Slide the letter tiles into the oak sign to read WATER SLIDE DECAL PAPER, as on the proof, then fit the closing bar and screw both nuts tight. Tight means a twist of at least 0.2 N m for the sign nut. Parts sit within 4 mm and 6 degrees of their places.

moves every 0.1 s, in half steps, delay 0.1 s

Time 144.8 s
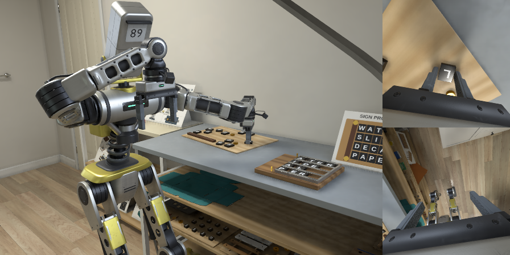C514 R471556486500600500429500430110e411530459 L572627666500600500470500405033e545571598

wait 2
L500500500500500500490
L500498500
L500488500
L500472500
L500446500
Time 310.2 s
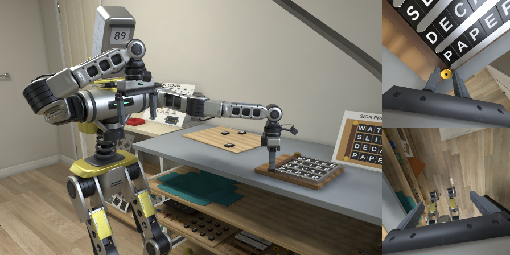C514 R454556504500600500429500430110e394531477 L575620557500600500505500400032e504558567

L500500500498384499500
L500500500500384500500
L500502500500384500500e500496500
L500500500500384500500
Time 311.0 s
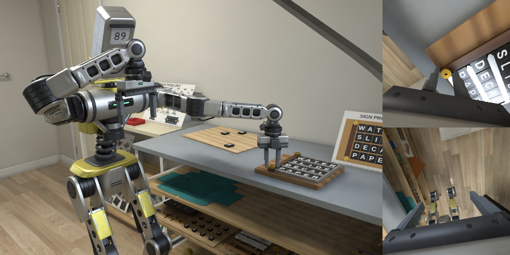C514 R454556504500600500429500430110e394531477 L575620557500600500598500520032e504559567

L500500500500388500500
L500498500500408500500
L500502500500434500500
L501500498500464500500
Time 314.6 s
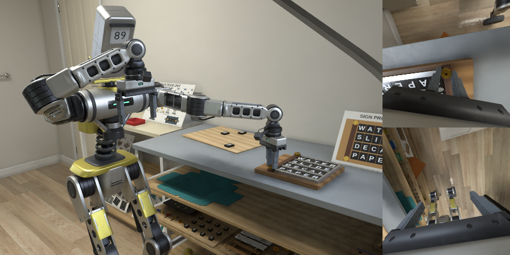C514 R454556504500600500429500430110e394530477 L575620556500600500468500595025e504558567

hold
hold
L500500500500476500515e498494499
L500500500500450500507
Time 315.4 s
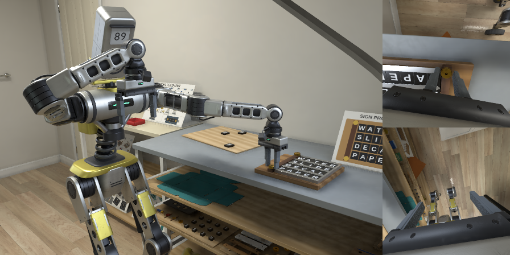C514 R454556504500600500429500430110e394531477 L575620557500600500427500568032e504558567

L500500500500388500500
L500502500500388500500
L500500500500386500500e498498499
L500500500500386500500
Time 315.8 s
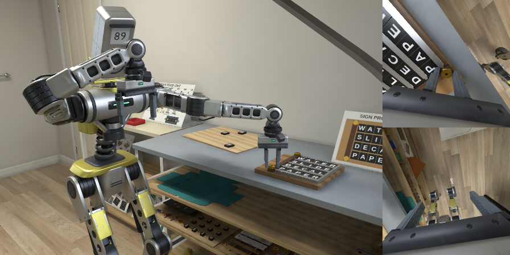C514 R454556504500600500429500430110e394531477 L575621557500600500400500492032e504558567

L500500500500388500500
L500500500500388500500e500498500
L500500500500388500500
L501500498500386500500
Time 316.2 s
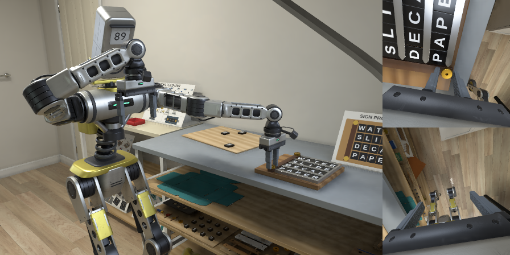C514 R454556504500600500429500430110e394531477 L575620557500600500440500420032e504558567

L500500500500386500500
L500500500498388499500e503496499
L498500499498388499500
L500500500500386500500
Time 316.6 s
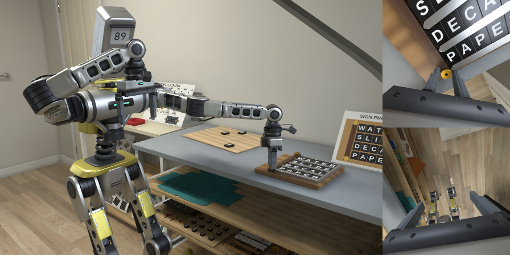C514 R454556504500600500429500430110e394531477 L575621557500600500508500400032e504558567

L500500500499386502500
L500500500500388500500e502496501
L500500500500388500500
L500500500500388500500
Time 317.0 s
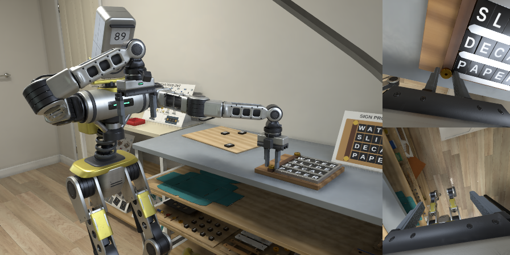C514 R454556504500600500429500430110e394531477 L575620556500600500586500448032e504558567

L500502500500386500500
L500500500500386500500
L500500500500388500500e500496500
L500500500500392500500
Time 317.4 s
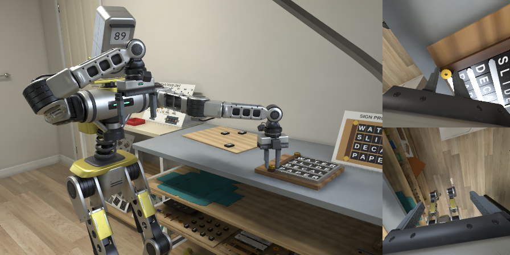C514 R454556504500600500429500430110e394531477 L575621557500600500596500530032e504558567

L500498500500410500500
L500500500500434500500
L500500500500466500500
L500500500500488500500
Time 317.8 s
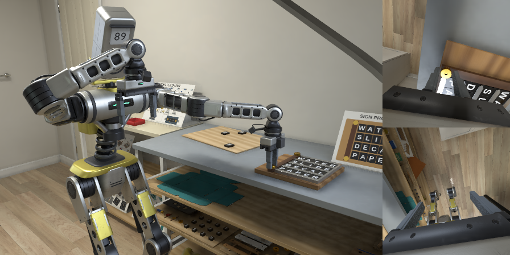C514 R454556504500600500429500430110e394531477 L575620556500600500563500578032e504559567

hold
hold
L500500500500524500481
L500500500500552500500
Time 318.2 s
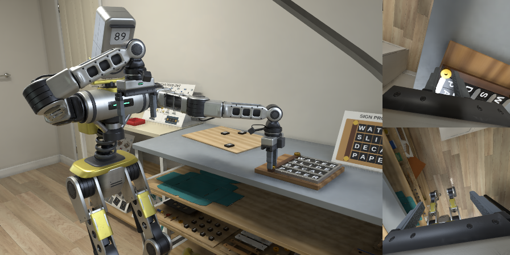C514 R454556504500600500429500430110e394531477 L575620557500600500562500578032e504559567

L500502500500580500500e502494501
L502502501501600498500
L502502501501610498500
L500502500500612500500
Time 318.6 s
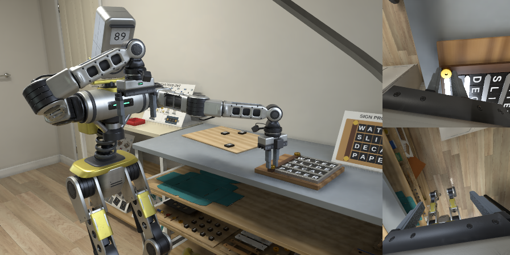C514 R454556504500600500429500430110e394531477 L575620556500600500593500536025e504558567

L500502500500612500500e500500500
L500502500500612500500
L500502500500612500500
L502502501500612500500e497496501
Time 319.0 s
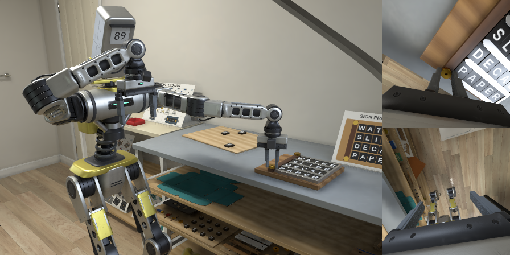C514 R454556504500600500429500430110e394530477 L575620556500600500590500455025e504558567

L502502501500612500500
L502502501500612500500
L500502500500612500500
L500502500500612500500e496496499
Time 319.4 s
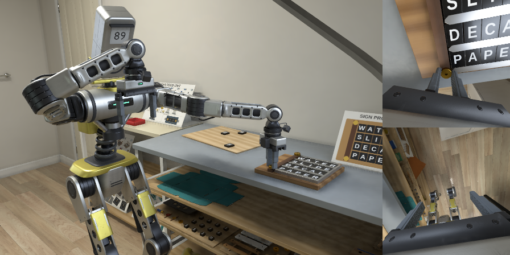C514 R454556504500600500429500430110e394531477 L575620556500600500527500404025e504558567

L500502500500612500500
L502502501500612500500
L502502501500612500500
L502502501500612500500e497496501
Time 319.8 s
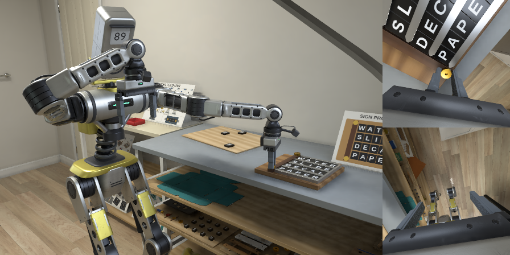C514 R454556504500600500429500430110e394531477 L575620556500600500447500415025e504558567

L500502500500612500500
L500502500500612500500
L500502500500612500500
L502502501500612500500e502496501
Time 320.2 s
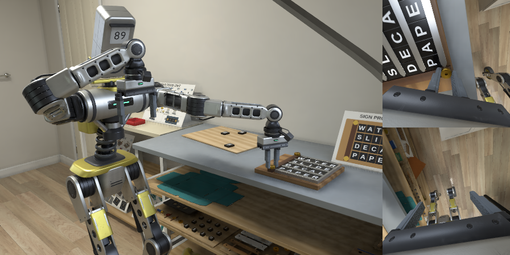C514 R454556504500600500429500430110e394530477 L575620556500600500400500492025e504558567

L502502501500612500500
L502502501500612500500
L500502500500612500500
L500502500500608500500
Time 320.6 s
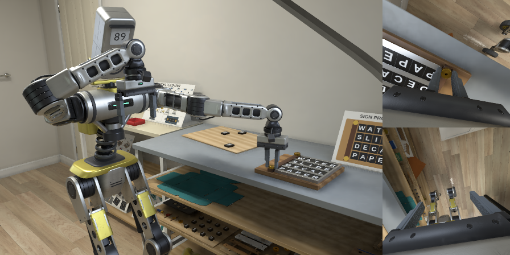C514 R454556504500600500429500430110e394531477 L575621556500600500420500560025e504558567

L500502500500590500500e500494500
L502502501500564500500
L502502501500534500500
L502502501500512500500
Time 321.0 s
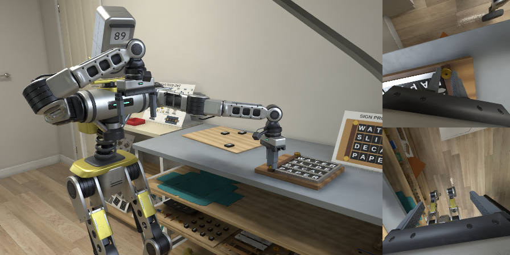C514 R454556504500600500429500430110e394531477 L575621556500600500477500597025e504557567

hold
hold
L500500500500474500515
L500500500500446500507
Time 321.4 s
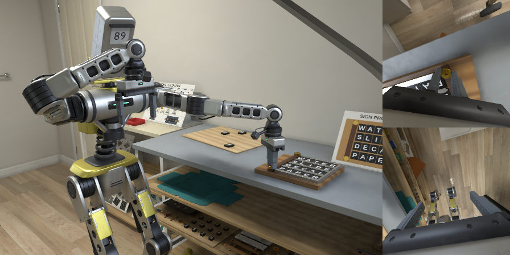C514 R454556504500600500429500430110e394531477 L575621556500600500478500597026e504557567

L500500500500418500500
L500500500500396500500
L500500500500384500500e500498500
L500500500500382500500
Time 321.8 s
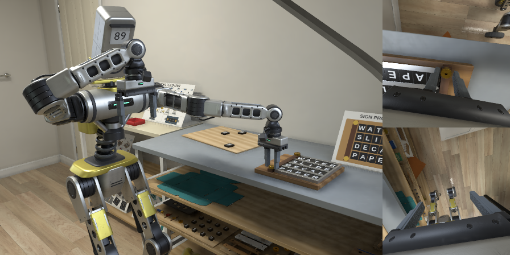C514 R454556504500600500429500430110e394531477 L575621557500600500430500571032e504558567

L500500500500382500500
L500500500500382500500
L501500498500384500500e502498501
L500500500500384500500
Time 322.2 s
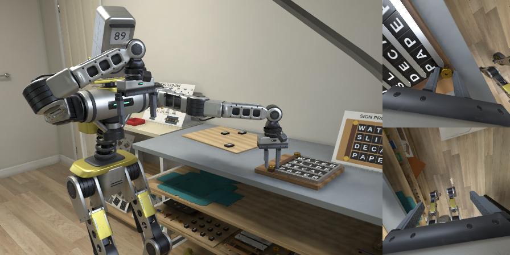C514 R454556504500600500429500430110e394531477 L575621557500600500400500492032e504558567

L500500500500382500500
L500500500500382500500e502498501
L500500500500382500500
L500500500498382499500
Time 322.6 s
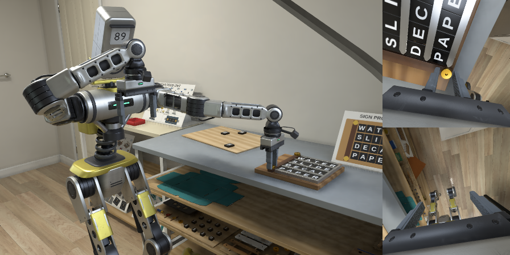C514 R454556504500600500429500430110e394531477 L575621556500600500442500419032e504558567

L500500500498384499500
L500500500500384500500e502496501
L500500500499382502500
L500500500500382500500
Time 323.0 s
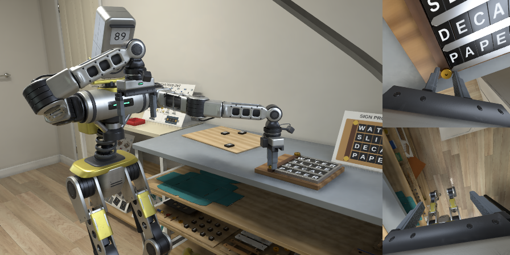C514 R454556504500600500429500430110e394531477 L575621556500600500535500406032e504558567

L500502500500382500500
L500500500500382500500
L500500500500382500500e502494501
L500500500500384500500
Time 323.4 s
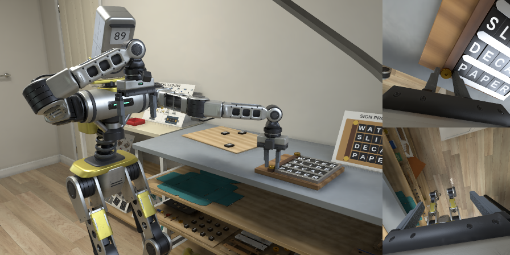C514 R454556504500600500429500430110e394531477 L575621557500600500590500457032e504559567

L500498500498384499500
L500500500500386500500
L500500500500406500500
L500500500500432500500
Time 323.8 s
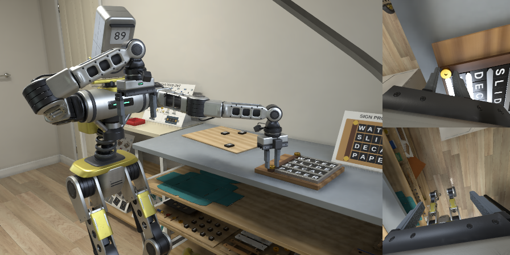C514 R454556504500600500429500430110e394530477 L575621557500600500591500540032e504558567

L500500500500464500500
L500500500500488500500
hold
hold
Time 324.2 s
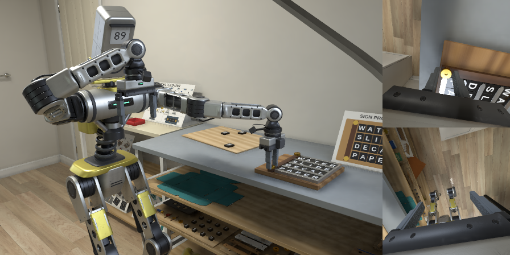C514 R454556504500600500429500430110e394530477 L575621557500600500574500567032e504559567

L501500498500524500481e502492501
L501500498500550500500
L500500500500578500500
L499502502500600500500
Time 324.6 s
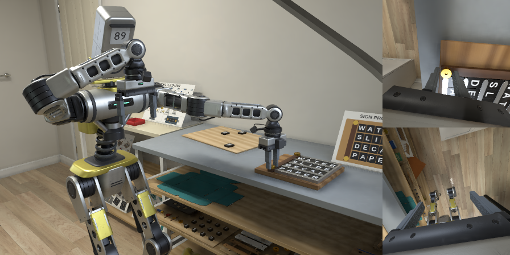C514 R454556504500600500429500430110e394531477 L575621556500600500585500553032e504558567

L500502500500608500500
L500500500500610500500e500496500
L500500500500612500500
L500500500500612500500
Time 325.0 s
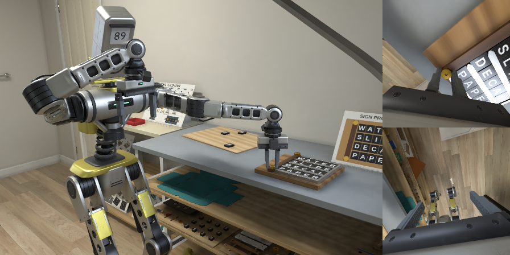C514 R454556504500600500429500430110e394531477 L575621557500600500598500479024e504558567

L500500500500612500500
L500500500500610500500e502494501
L500500500500610500500
L500500500500612500500
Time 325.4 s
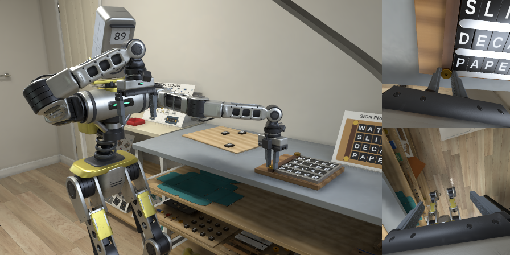C514 R454556504500600500429500430110e394531477 L575621556500600500542500409024e504558567

L500500500500612500500
L500500500500612500500e500496500
L500500500500612500500
L500500500500610500500
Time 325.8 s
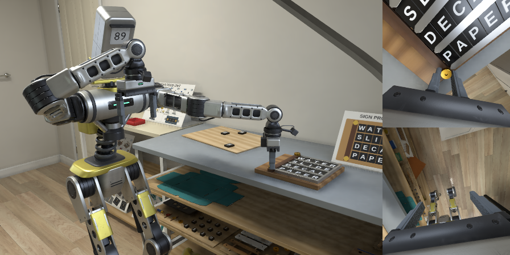C514 R454556504500600500429500430110e394531477 L575621556500600500471500404024e504558567

L500500500500610500500
L500500500500612500500e500496500
L500500500500612500500
L500500500500612500500
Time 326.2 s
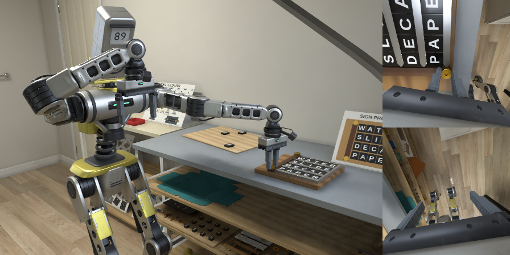C514 R454556504500600500429500430110e394531477 L575621556500600500410500457024e504558567

L500500500500612500500
L500500500500608500500e500496500
L502500501500588500500
L502500501500564500500
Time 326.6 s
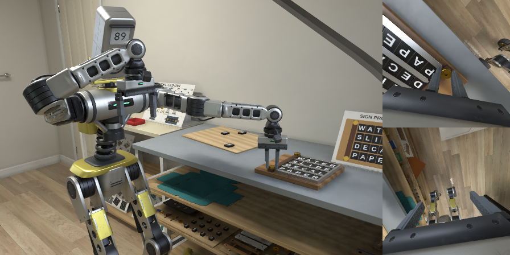C514 R454556504500600500429500430110e394531477 L575621556500600500410500544024e504558567

L502500501500534500500
hold
hold
L500500500500512500500
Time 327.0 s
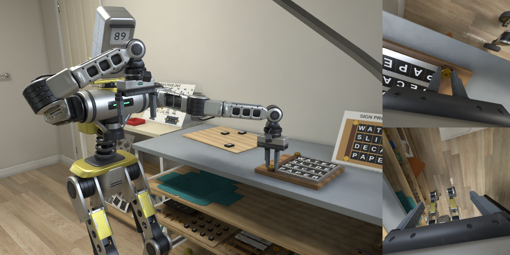C514 R454556504500600500429500430110e394531477 L575621556500600500421500562024e504558567

L500500500500522500500
L500500500500526500500
L500500500500526500500
L500500500500526500500
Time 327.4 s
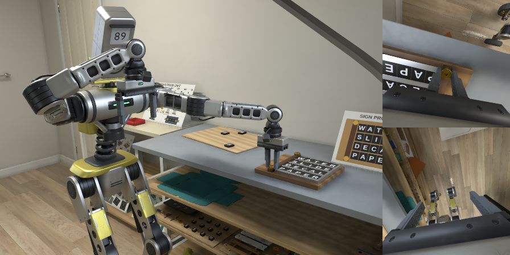C514 R454556504500600500429500430110e394531477 L575621557500600500431500572024e504558567

L500500500500526500500
L500500500500526500500
L500500500500528500500
L500500500500528500500
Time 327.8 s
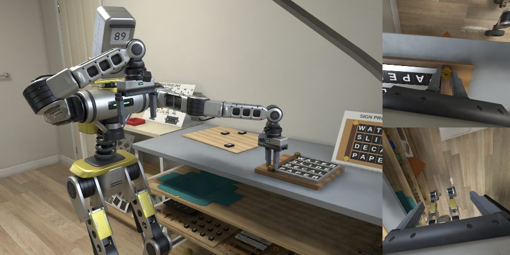C514 R454556504500600500429500430110e394531477 L575621557500600500443500582025e504558567

L500500500500528500500e502490501
L500500500500528500500
L500500500500526500500
L500500500500526500500
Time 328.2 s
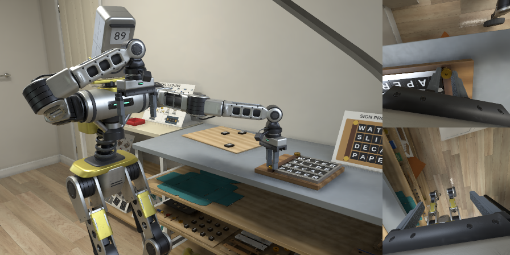C514 R454556504500600500429500430110e394531477 L575621556500600500460500592025e504557567

L500500500500524500500
L500500500500516500500
hold
hold
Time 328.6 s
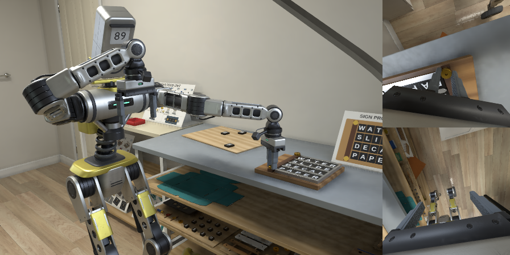C514 R454556504500600500429500430110e394531477 L575621556500600500475500597025e504557567

L500498500500478500514
L500498500500450500508
L500498500500422500500
L500500500500402500500
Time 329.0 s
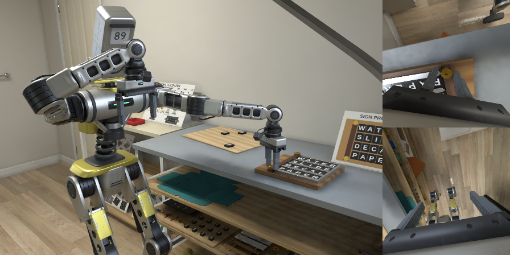C514 R454556504500600500429500430110e394531477 L575621556500600500453500588032e504557567

L500500500500392500500
L500500500500388500500e500494500
L500500500500388500500
L500500500500390500500
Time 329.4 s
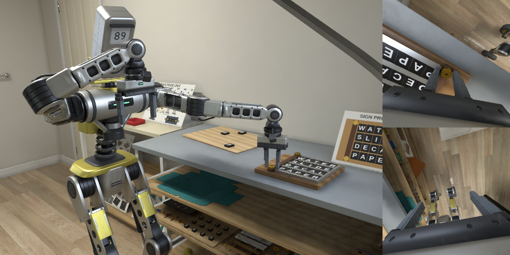C514 R454556504500600500429500430110e394531477 L575621556500600500407500537033e504558567

L500500500500390500500
L500500500500390500500
L500500500500388500500e502498501
L500502500500388500500
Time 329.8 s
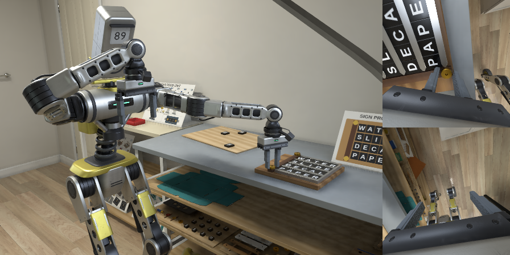C514 R454556504500600500429500430110e394531477 L575621556500600500409500457033e504558567

L500500500498390499500
L500500500500394500500
L500500500499412502500
L500500500499436502500e503494503
